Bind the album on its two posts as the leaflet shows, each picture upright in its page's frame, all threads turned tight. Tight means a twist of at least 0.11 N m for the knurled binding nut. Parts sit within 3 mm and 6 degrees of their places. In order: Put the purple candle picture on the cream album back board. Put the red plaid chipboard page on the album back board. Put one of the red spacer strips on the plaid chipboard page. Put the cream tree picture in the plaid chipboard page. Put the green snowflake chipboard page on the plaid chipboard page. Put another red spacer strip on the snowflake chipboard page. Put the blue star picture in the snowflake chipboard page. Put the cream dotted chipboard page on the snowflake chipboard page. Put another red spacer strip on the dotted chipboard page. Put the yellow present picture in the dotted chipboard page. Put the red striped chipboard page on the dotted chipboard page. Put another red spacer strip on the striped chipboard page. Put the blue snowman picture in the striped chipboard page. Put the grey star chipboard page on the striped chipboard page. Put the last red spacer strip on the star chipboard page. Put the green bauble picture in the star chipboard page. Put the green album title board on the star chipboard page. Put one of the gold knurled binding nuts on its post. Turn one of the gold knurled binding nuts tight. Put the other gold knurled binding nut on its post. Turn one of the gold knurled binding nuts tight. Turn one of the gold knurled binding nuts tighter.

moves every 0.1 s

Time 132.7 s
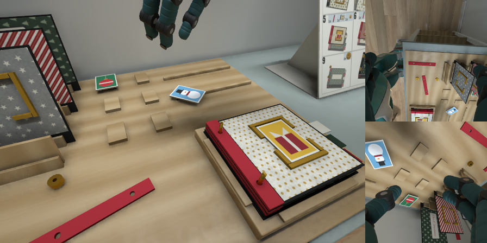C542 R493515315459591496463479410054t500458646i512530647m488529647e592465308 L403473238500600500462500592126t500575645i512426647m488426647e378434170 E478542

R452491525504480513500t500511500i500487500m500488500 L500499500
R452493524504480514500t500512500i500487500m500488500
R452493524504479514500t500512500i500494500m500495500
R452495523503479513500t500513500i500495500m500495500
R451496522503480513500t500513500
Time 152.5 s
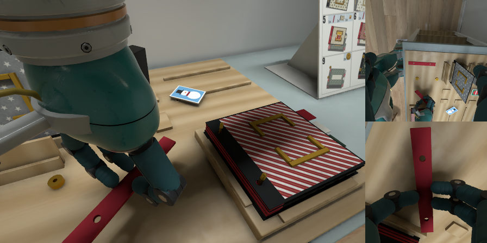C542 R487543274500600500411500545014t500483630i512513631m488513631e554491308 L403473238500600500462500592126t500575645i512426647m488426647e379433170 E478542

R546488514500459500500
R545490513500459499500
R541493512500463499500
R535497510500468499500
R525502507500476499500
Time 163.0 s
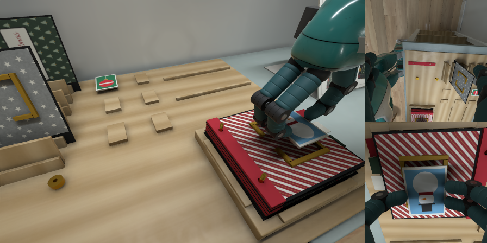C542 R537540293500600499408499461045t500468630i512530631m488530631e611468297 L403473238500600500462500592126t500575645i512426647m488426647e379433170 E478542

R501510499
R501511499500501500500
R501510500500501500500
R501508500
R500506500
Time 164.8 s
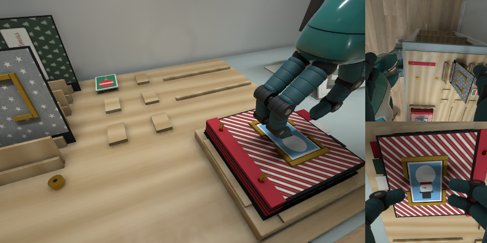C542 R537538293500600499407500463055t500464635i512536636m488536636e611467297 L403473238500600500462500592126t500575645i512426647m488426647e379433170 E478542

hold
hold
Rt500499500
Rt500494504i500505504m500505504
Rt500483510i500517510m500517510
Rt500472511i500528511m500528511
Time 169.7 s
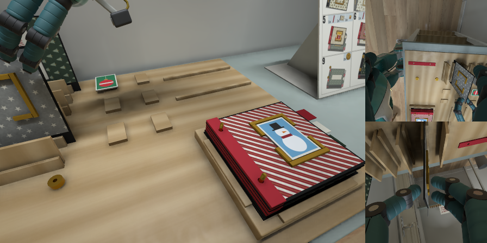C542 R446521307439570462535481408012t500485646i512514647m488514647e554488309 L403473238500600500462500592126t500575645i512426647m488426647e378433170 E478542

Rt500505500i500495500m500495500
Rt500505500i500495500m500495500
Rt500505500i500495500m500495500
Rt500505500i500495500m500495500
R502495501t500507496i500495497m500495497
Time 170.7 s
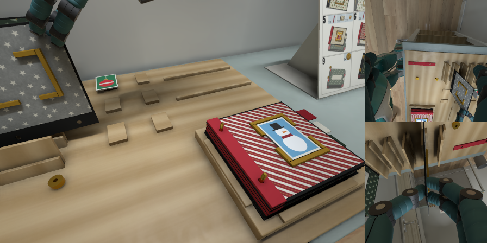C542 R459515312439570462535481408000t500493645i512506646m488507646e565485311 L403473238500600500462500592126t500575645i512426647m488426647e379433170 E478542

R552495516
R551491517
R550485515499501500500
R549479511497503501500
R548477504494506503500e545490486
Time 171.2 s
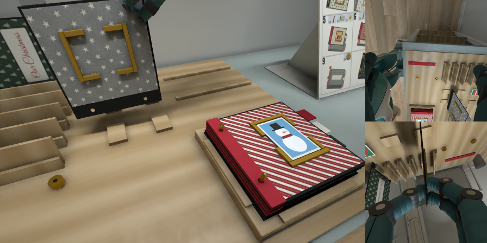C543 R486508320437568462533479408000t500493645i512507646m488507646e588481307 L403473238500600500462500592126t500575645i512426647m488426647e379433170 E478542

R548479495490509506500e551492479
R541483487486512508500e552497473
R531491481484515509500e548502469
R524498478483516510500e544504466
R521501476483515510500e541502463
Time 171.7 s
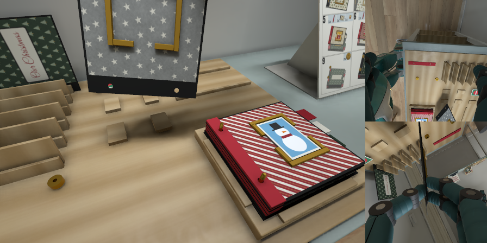C542 R506500313420549465514459410000t500493645i512507646m488507646e615480292 L403473238500600500462500592126t500575645i512426647m488426647e378433170 E478542

R520504476484515510500e538501461
R521505477484516510500e536501458
R523508478483516510500e533502456
R524509479484515510500e529504454
R525511480484515510500e525509451
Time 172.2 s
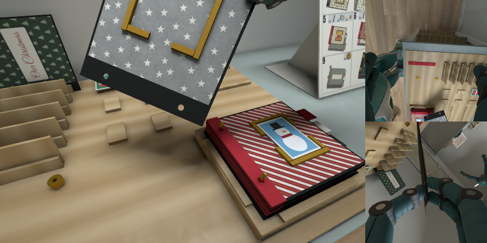C542 R517503301405524481499435424000t500494645i512507646m488507646e634480269 L403473238500600500462500592126t500575645i512426647m488426647e378433170 E478542

R526512480484515510500e521520445
R528515480484515510500e516529438
R531516481484516510500e510535428
R533517482484516510500e503536421
R535520483483516510500e491536419
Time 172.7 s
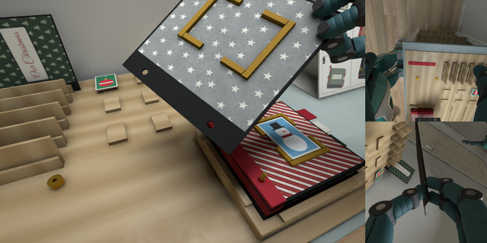C543 R534510292400504506494414449000t500494645i512507646m488507646e641494233 L403473238500600500462500592126t500575645i512426647m488426647e378433170 E478542

R535522483483516510500e482532419
R535527484483516509500e473528423
R533528485485515509500e466525431
R528532487486513509500e462524445
R520532491489511507500m500483492e466519461
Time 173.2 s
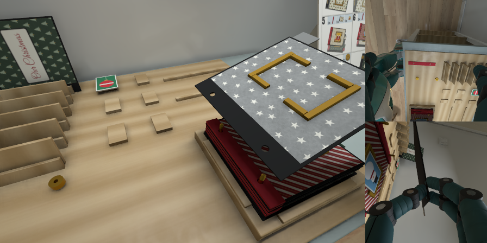C542 R553524286407493535499403477000t500494644i512507646m488507646e627510196 L403473240500600500462500592126t500575645i512426647m488426647e379434171 E478542

R510527496493507504500
R504518498496503502500
R501508500
R500503500
R499500500500500500500
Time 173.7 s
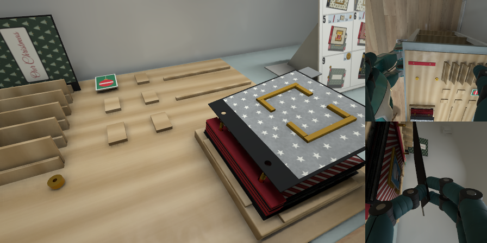C542 R555532283409492542502401485000t500494645i512507646m488507646e620513189 L403473238500600500462500592126t500575645i512426647m488426647e378433170 E478542

R500500500
R500501500
R501504500
R501506500499499500500
R501506500
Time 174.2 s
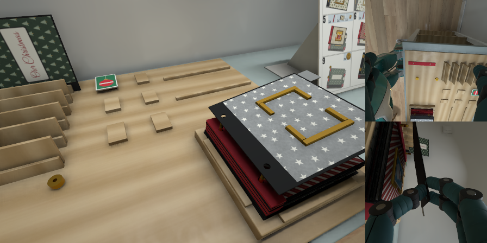C542 R555534283409492542502401485000t500494645i512507646m488507646e620514189 L403473238500600500462500592126t500575645i512426647m488426647e378433170 E478542

R500505500501499499500
R499504500502500497500
hold
R500501500500500499500
hold
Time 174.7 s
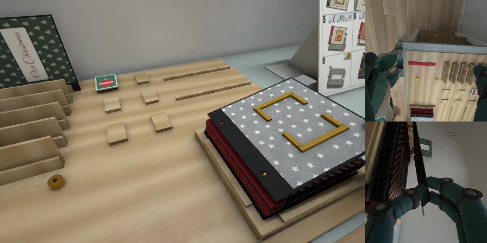C542 R555536283409494541499401484000t500494645i512507646m488507646e620514190 L403473238500600500462500592126t500575645i512426647m488426647e379433170 E478542

hold
hold
Rt500517490m500483491
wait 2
R500500500501500499500
R499499500501500497500
R499499499501500496500
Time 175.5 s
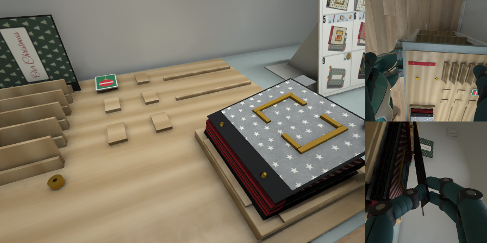C542 R555535283409496541496402483000t500494644i512507646m488507646e620513190 L403473238500600500462500592126t500575645i512426647m488426647e378433170 E478542

R500499499501500497500
R500500500501500498500
hold
hold
hold
R500500500499500497500t500512494i500489495m500488494
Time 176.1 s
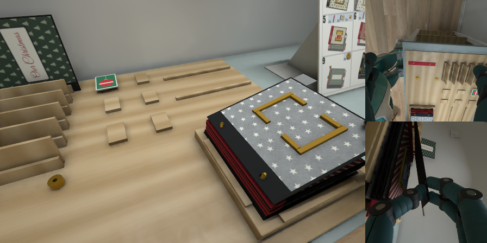C542 R555535283409498541494402482000t500494644i512507646m488507646e621512189 L403473238500600500462500592126t500575645i512426647m488426647e378433170 E478542

R501501501497501493500t500504499i500497499m500496499
R501502501496501490500t500499500i500501500m500501500
R501503501495500488500t500498500i500502500m500502500e522476509
R501503501494500486500t500497499i500503499m500503499
R501502502494500486500m500503500
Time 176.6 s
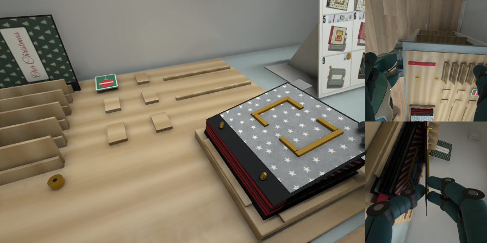C542 R555537284411519540475404490002t500490645i512509646m488509646e631502193 L403473238500600500462500592126t500575645i512426647m488426647e378433170 E478542

R500502502494500486500i500502500
R500503501494500486500
R500503501494500487500
R502502502495500488500
R509501501497500491500
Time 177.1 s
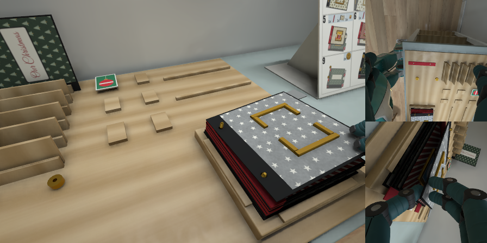C542 R556539284419546536451413500005t500489644i512511646m488511646e643482208 L403473238500600500462500592126t500575645i512426647m488426647e378433170 E478542

R517500500498500495500e503483500
R522499500e498495487
R521495501
R516483509t500499501m500501500
R509473518
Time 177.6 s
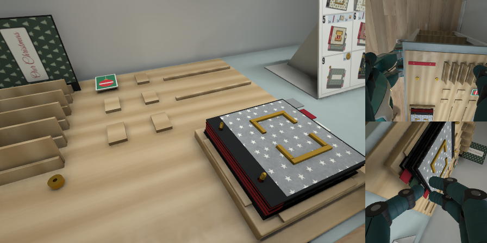C542 R565536286421550536447415502006t500489644i512512646m488511646e644476205 L403473238500600500462500592126t500575645i512426647m488426647e378433170 E478542

R500475529t500498501i500501500m500501500e505498521
R493483534m500501500
R493490530
R495494521
R497497510
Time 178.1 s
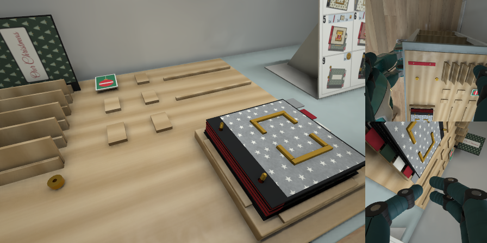C543 R563528300421550535447415502009t500487645i512513646m488512646e646475218 L403473238500600500462500592126t500575645i512426647m488426647e378433170 E478542

hold
R500500500
hold
Rt500499500m500501500
Rt500491503i500509503m500509503
Rt500471506i500529506m500529506
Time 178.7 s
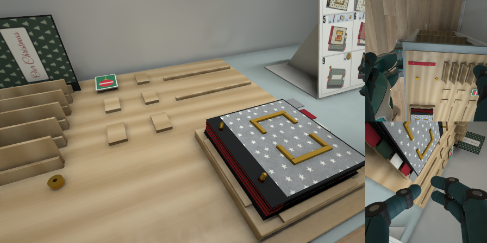C542 R563527301421550535447415502019t500481647i512518648m488517648e646475219 L403473238500600500462500592126t500575645i512426647m488426647e378433170 E478542

Rt500453503i500543503m500543503
Rt500453498i500545498m500545498
Rt500464494i500536494m500536494
hold
hold
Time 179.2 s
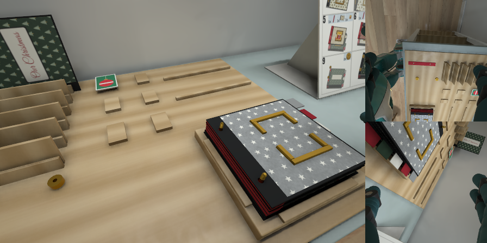C542 R563527301421550535447415502126t500425646i512572647m488572647e646476219 L403473238500600500462500592126t500575645i512426647m488426647e379433170 E478542

Rm500504499
R499500501t500504500i500496500m500496500
R492499507500500499500t500513500i500488500m500488500
R484499515500499498500i500488500m500488500
R473498525500498497500t500510499i500489499m500489499e500479554
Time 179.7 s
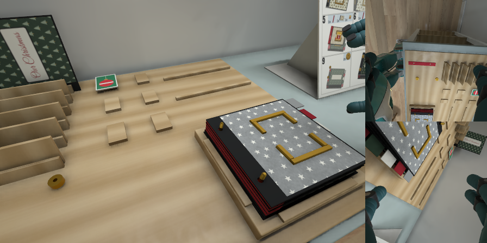C542 R558527306422551535446416501108t500436646i512561647m488561647e646474226 L403473238500600500462500592126t500575645i512426647m488426647e378433170 E478542

R466498531500498497500t500507500i500489500m500489500e494471569
R469498526500499497500t500506500i500488500m500488500e490472560
R477498517500499497500t500506500i500488500m500488500e488478544
R480498512500499498500t500507500i500488496m500488496e487479537
R481499512500499498500t500508499i500488490m500488490e486481535
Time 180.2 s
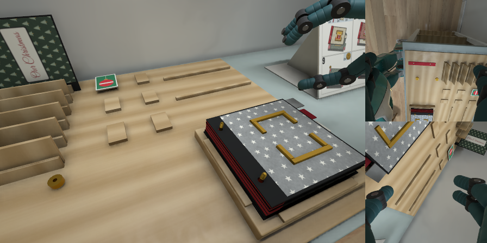C542 R544526317423556532441419500079t500447646i512542644m488542644e641460255 L403473238500600500462500592126t500575645i512426647m488426647e378433170 E478542

R481499512499499498500t500508500i500487485m500487485e486483532
R484499508500499498500t500509497i500489488m500489488e487486526
R488499503500499498500t500509493i500490493m500489493
R489498501500499498500t500510490i500491498m500491498
R488499501500499498500t500513487i500495500m500495500
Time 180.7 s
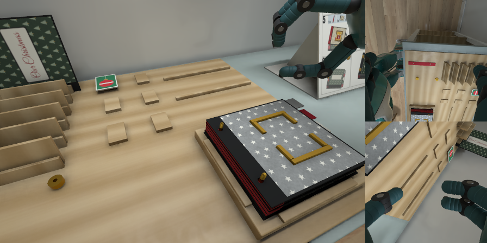C542 R536526320425559531438421499046t500462637i512525631m488525631e634453267 L403473238500600500462500592126t500575645i512426647m488426647e378433170 E478542

R487499502499499498500t500511490i500496500m500496500e496504511
R488500502499499498500t500508494m500498500e496508509 Le499501501
R488500502500499498500t500506498e498510510
R487498502500499498500t500505500e497513507
R480500497499498497500
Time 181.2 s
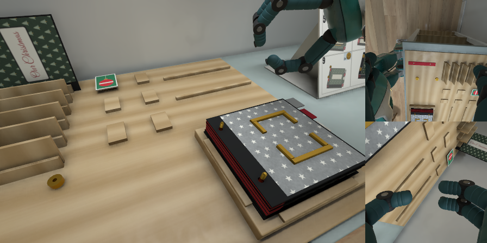C542 R529525321427562529435424498031t500475629i512523631m488523631e633457272 L403472238500600500462500592126t500575645i512426647m488426647e379433170 E478542

R464499491499496493500
R453500483498496490500
R451498476499496490500
R453498470499495490500
R455500467499494489500
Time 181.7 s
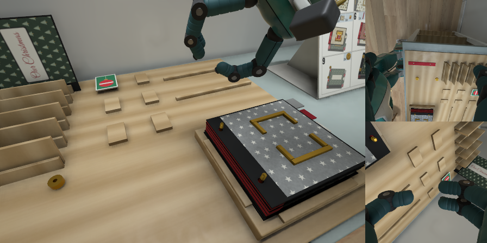C543 R505525308436574521423436493030t500476629i512523631m488522631e619481288 L403473238500600500462500592126t500575645i512426647m488426647e379433170 E478542

R456501466499494489500
R456502466498495489500
R456503466498495488500
R456504465498494488500
R457505464498494488500
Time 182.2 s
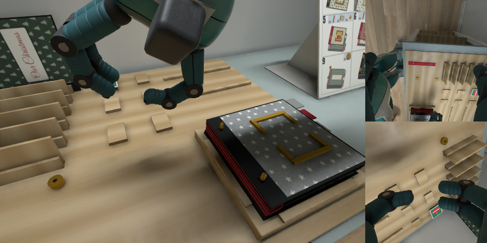C543 R481527289452587513412454486030t500476629i512523631m488522631e582493305 L403473238500600500462500592126t500575645i512426647m488426647e379433170 E478542

R458507464498494488500
R458508464499493488500
R458509463499493487500
R459510463498493487500
R460512463498493487500
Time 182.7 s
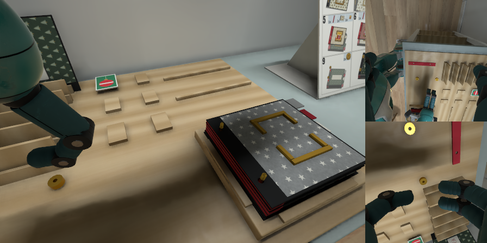C542 R459533269474596505406476475030t500476629i512523631m488522631e541493305 L403473238500600500462500592126t500575645i512426647m488426647e379433170 E478542

R461515463498493487500
R462519463498493487500e440490472
R466524466498493487500e448490470
R473528473498494489500
R481529482498495492500
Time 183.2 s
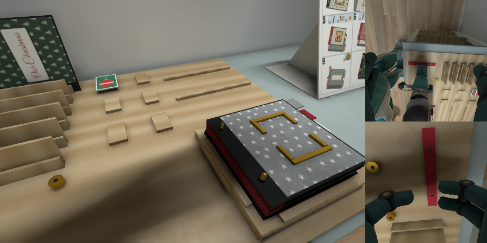C542 R442545251497600500407498464030t500476629i512523631m488522631e511490289 L403473238500600500462500592126t500575645i512426647m488426647e379433170 E478542

R490524491499497496500
R496516497500499499500
R499507499
R500502499500500500500
hold
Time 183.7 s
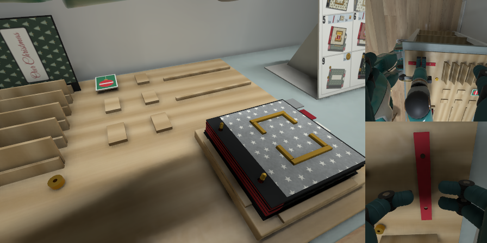C542 R441551249500600500407500462030t500476629i512523631m488522631e507492284 L403473238500600500462500592126t500575645i512426647m488426647e379433170 E478542

hold
R501506501
R502511502
R502513502499500500500
R501512501
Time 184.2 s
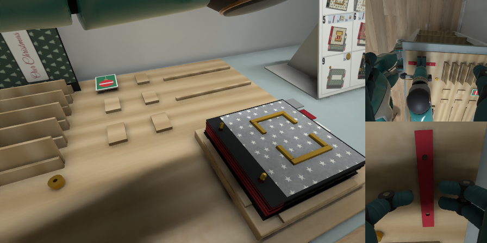C542 R441556250500600499407500462030t500476629i512523631m488522631e508494284 L403473238500600500462500592126t500575645i512426647m488426647e379433170 E478542

R500511501
R500508500
R500504500
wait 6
Ri500498500m500498500
Rt500504500i500495500m500495500
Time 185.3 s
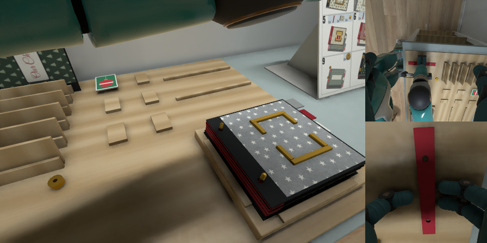C542 R441558250500600499407500462029t500476629i512522631m488522631e508496284 L403473238500600500462500592126t500575645i512426647m488426647e379433170 E478542

hold
Rt500504500i500495500m500495500
Rt500503500i500495500m500495500
Rt500503500i500495500m500495500
Rt500503500i500495500m500495500
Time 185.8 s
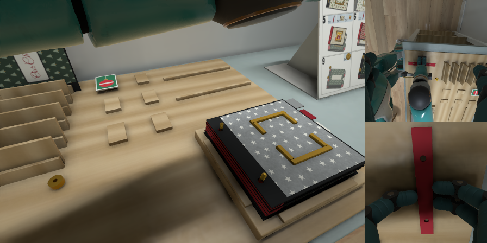C542 R441558250500600499407500462017t500481630i512515631m488515631e508496284 L403473238500600500462500592126t500575645i512426647m488426647e379433170 E478542

Rt500501500i500495500m500495500
Rt500501499i500499499m500499499
Rt500503498i500498498m500498498
Rm500499498
R500495500t500504498i500497499m500497499
R501486500
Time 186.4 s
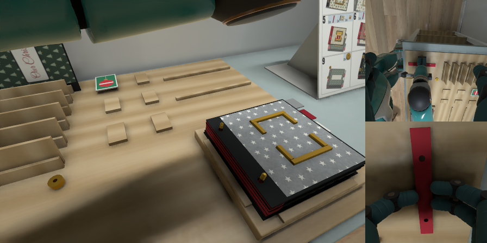C542 R441557250500600499407500462014t500482629i512513630m488513630e508495284 L403473238500600500462500592126t500575645i512426647m488426647e379433170 E478542

R503478501t500504498
R507474503i500496499m500496499
R515474507
R525476511
R536482516
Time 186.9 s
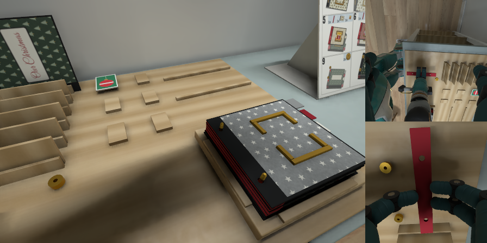C542 R450543254499600499407499462014t500482629i512513631m488513631e513491291 L403473238500600500462500592126t500575645i512426647m488426647e379433170 E478542

R544489519
R547492521
R548493521e544496525
R549494521
R549494521
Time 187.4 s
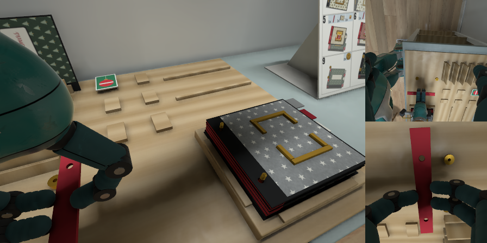C542 R476539265499600499407499462014t500482629i512513631m488513631e536490305 L403473238500600500462500592126t500575645i512426647m488426647e379433170 E478542

R548493521
R548493522
R549495522
R548496521
R545499519
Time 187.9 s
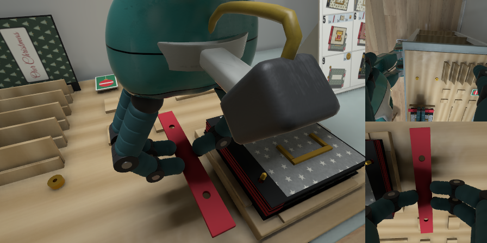C543 R502536277499600499407499462014t500482629i512513631m488513631e566486310 L403473238500600500462500592126t500575645i512426647m488426647e379433170 E478542

R540503518
R530507513
R519510508
R509508504
hold
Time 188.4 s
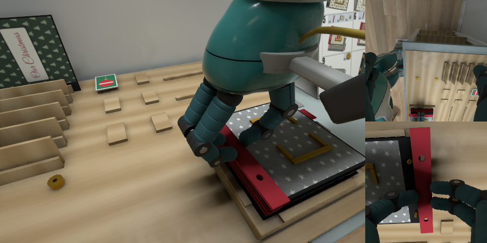C542 R514540282500600499407499462014t500482629i512513631m488513631e585484308 L403473238500600500462500592126t500575645i512426647m488426647e378433170 E478542

R500501501501500500500
hold
R500500500
hold
R501500501
R503500502
R504500504
